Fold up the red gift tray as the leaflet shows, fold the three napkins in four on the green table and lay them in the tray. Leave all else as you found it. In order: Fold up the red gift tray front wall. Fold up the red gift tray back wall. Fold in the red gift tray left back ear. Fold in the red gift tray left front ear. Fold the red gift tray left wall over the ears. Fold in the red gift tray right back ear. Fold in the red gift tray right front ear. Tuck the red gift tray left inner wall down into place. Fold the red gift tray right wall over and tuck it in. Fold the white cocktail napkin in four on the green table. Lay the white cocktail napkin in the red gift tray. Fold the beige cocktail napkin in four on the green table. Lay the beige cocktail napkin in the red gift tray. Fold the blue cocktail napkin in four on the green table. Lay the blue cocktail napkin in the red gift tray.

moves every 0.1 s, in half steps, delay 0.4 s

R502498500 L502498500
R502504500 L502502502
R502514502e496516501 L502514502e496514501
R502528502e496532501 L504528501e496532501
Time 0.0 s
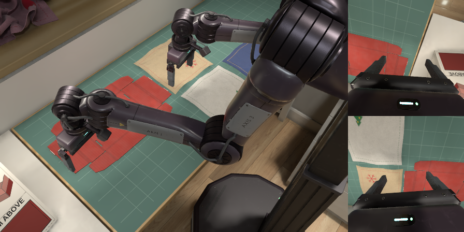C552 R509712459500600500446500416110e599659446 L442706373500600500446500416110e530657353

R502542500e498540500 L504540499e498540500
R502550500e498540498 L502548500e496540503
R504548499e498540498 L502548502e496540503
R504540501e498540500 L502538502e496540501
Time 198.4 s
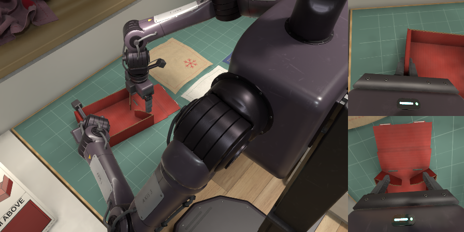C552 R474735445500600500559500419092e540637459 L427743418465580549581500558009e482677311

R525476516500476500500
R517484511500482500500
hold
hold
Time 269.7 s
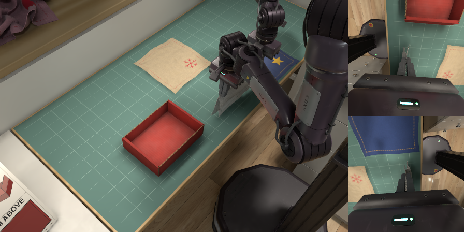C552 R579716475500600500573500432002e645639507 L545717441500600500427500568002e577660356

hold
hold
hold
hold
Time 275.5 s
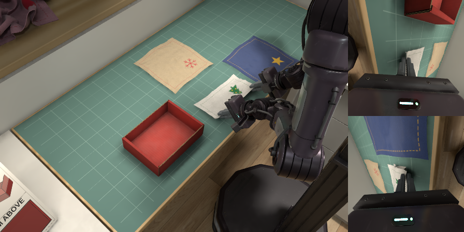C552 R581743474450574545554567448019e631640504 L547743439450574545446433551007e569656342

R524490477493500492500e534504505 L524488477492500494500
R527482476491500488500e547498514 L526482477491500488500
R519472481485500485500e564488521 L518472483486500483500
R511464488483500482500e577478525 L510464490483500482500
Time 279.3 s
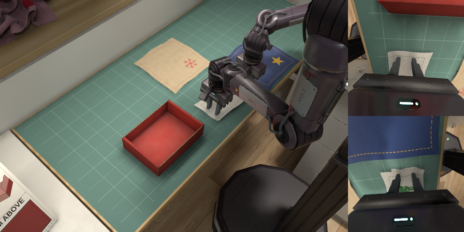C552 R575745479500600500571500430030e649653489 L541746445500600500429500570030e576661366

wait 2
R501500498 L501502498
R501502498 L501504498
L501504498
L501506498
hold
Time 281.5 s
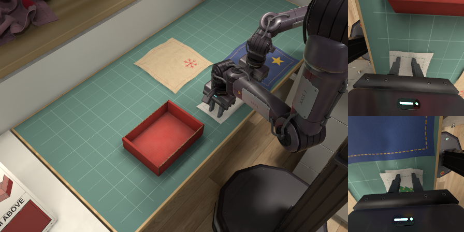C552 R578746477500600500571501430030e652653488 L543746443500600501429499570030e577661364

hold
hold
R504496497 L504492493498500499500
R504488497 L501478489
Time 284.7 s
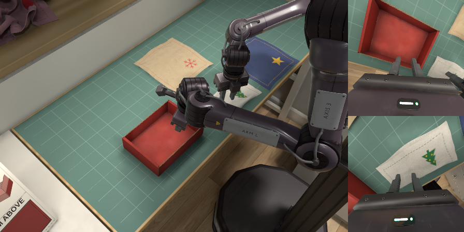C552 R551736451500600504593498536030e617649482 L508720409489597520548488587030e582659352

R484502483504478502500 L502498496499510502500
R486504483502480501500 L503498499
R489508487501484498500
R489512487501486498500
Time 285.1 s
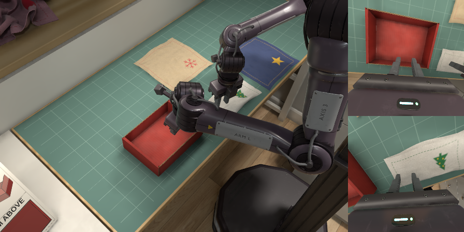C552 R547737446499600505585498553030e612647480 L506721406490597520564491576030e579659349

R491516488503486499500
R491520491503488499500
R496520495501492498500
R499516497
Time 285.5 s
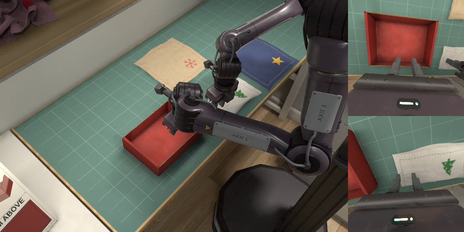C552 R543738443499600507576496565030e607645477 L505720406490597520568492573030e578658349

R503514499
R504512500
R503508499
R503504499
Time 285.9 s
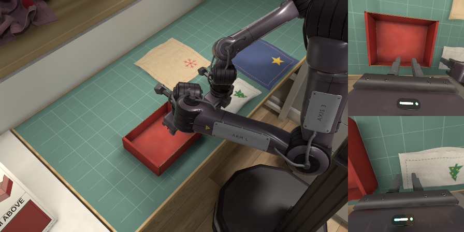C552 R541743441499600509569494572030e602644471 L505720406490597520568492573030e578658349

hold
hold
hold
hold
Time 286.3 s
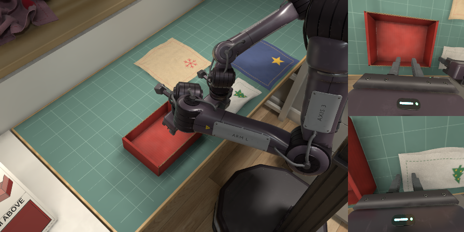C552 R541746441499600509569494572030e602644470 L505720406490597520568492573030e578658349

R504498502
L504498502
R504498502
hold
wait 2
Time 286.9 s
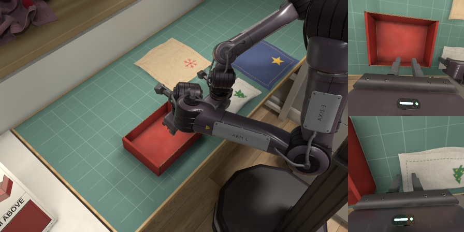C552 R541746441499600508569494572030e602644470 L505720406490597520568492573030e578658349

R502500501
R502502501
R503504499
R504504500
R504504500
R504506500
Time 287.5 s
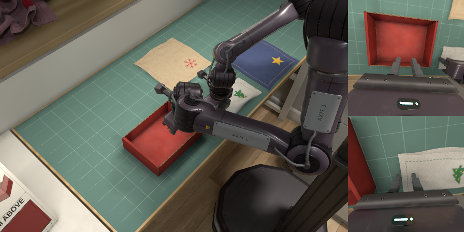C552 R541746441499600508569494572030e602644470 L505720406490597520568492573030e578658349

R504504502501498498495
R507504504
R509504505503500499490
R509504505504502497500
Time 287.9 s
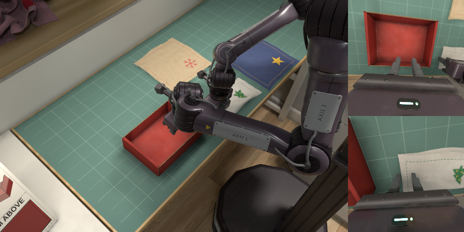C552 R541746441499600508569495572030e602644470 L506720406490597520568492573030e578658349

R511504508504500497492
R513504509504500497500
R511504508504500497496
R511504508504500497500
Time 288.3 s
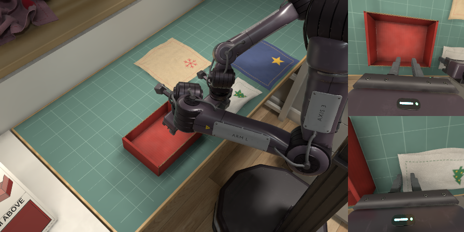C552 R541746441499600509569494572021e602644470 L505721406490597520568492573030e577658349

R511504508504500497496
R511504508505500496500
R511504508
R510504507
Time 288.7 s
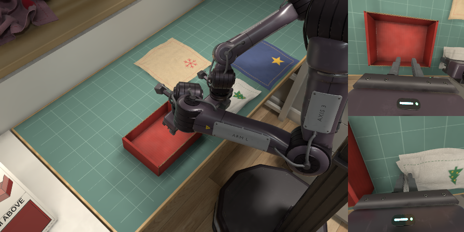C552 R541746442501599510569492572012e601644470 L506720406490597520568492573030e578658349

R510504507
hold
hold
hold
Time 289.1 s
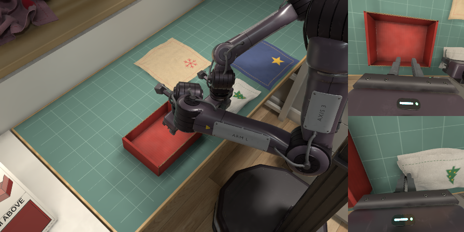C552 R542746443502599512569490572006e601644469 L505720406490597520568492573030e578658349

R504498502498500499512
R500494500496500500526
R497490496491500500500
R497488496488500498537
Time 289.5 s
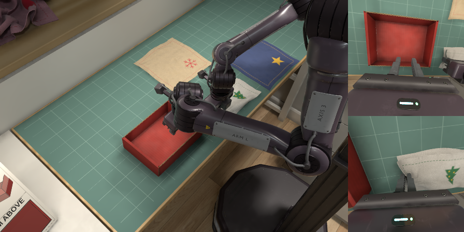C552 R542746443502599512569490572006e601644470 L506720406490597520568492573030e578658349

R503490499489500499500
R505496503
R505502503
R504504502
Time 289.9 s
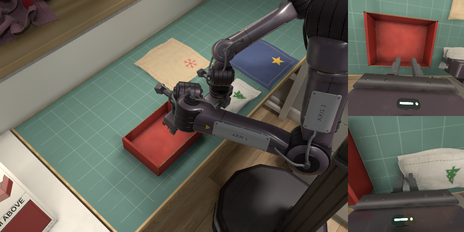C552 R542745442503600506569494572029e601643471 L505720406490597520568492573030e578659349

R504504502
R503504499
R503502499
hold
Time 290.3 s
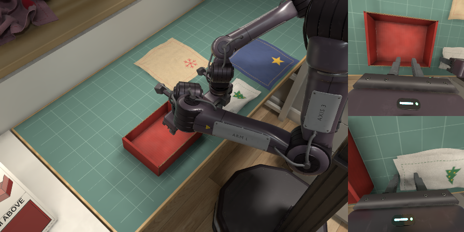C552 R542745443503600503569495572042e602643472 L506720406490597520568492573030e578658349

hold
R502502501499500502500
R502506501
R504506502
R502508501
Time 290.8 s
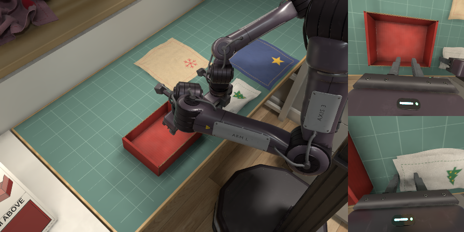C552 R542746443503600503569495572042e602643472 L505720406490597520568492573030e578658349

hold
R504508502
R504508502500500500496
R505508503
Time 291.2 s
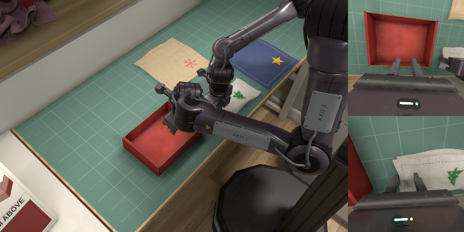C552 R542747443503600503569496572042e602644472 L506720406490597520568492573030e578658349

R507506504503502499492
R508506506
R510506507504500497488
R511506508 L504498500
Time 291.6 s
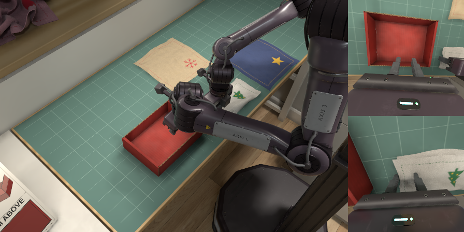C552 R542747443502600502569497573042e602644472 L506720406490597520568492573030e577658349

R511508508501500498492
R513508509
R511508508504500497497
R511508508
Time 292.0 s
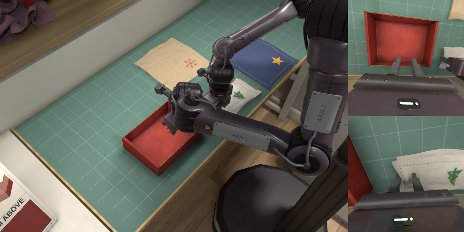C552 R542747443503600503569496572031e602644472 L505720406490597520568492573030e578658349

R510508507504500497500
hold
hold
R511508508503500499495
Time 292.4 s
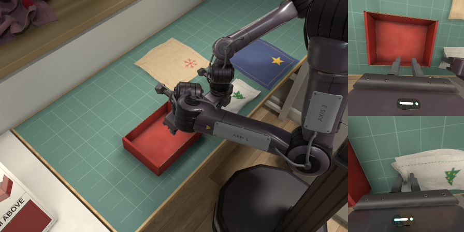C552 R543747444503600504569495572021e602644472 L506720406490597520568492573030e578658349

R513510509505500496500
R514510512506500492494
R516510513508500493500
R517510516508500493493
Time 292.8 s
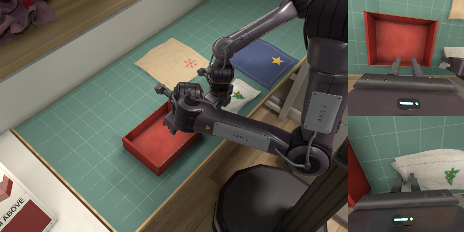C552 R543747444503600504569495572018e602644472 L506720406490597520568492573030e578658349

R517510516506500494493
R504498502499500502505
hold
R502502501500500500500
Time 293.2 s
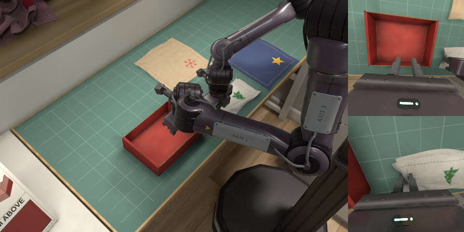C552 R543747444507600507569490572009e600643469 L505720406490597520568492573030e578658349

R503500499
hold
hold
hold
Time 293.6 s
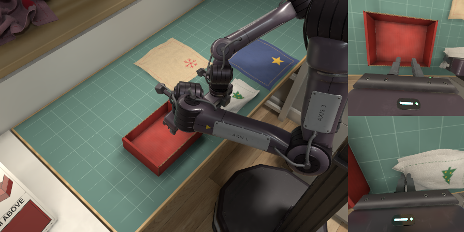C552 R543747445506600507569491572013e601643470 L506720407490597520568492573030e578659349

hold
R504502502
R504506502
R504510502
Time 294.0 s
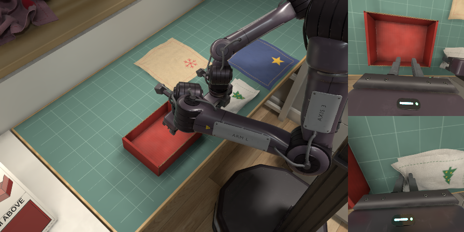C552 R543746444506600507569491572014e601643470 L506720406490597520568492573030e578658349

hold
hold
hold
R505510503500500500497e507506495
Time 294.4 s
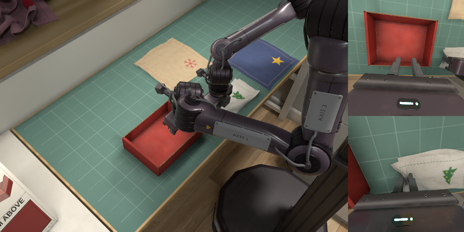C552 R543747444506600507569491572013e600643469 L506720406490597520568492573030e578658349

R505508503
R507508504502500501493
R510506507503500499497
R510508507
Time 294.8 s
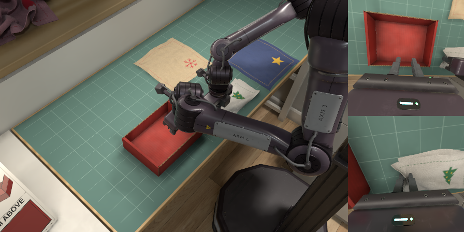C552 R543747444506600507568491572013e600643469 L506720406490597520568492573030e577658349

R510508507501502498503
R511508508500502500495
R510508507500500500500
hold
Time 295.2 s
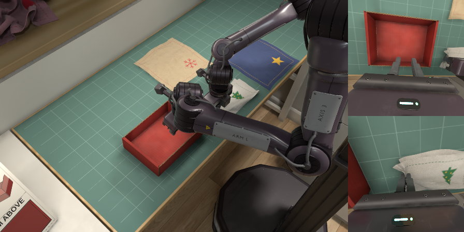C552 R543747444505600507568491573004e602644470 L506720406490597520568492573030e577658348

R509508505
hold
R509510505
hold
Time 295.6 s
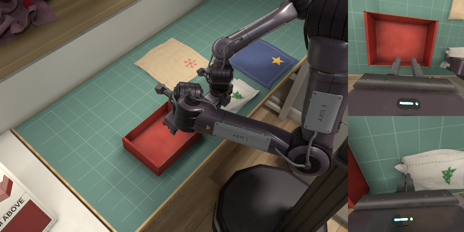C552 R543747445505600506569492572003e602644471 L506720406490597520568492573030e578658349

hold
R509508505
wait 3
R510502507
R510492507
R508480506500502500500
R509468505499502502500
R511466506496500503500
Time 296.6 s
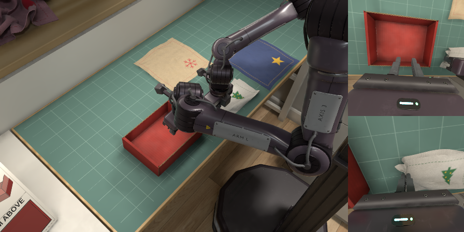C552 R543747445505600506569492572003e602644470 L506720406490597520568492573030e578658349

R511468506495500504500
R513470509495500504500
R515472510495500504500
R513476509495500504500
